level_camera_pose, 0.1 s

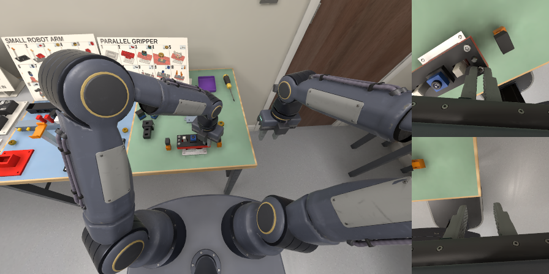R 221 498 314, 0 100 0, 100 0 8, 40. L 6 594 343, 0 100 0, 86 0 -51, 9. Base. Head -4 58. Camera 670, 0 85 53, 100 0 0
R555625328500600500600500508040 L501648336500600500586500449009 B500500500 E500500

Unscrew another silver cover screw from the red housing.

L502648336500600500600500498006
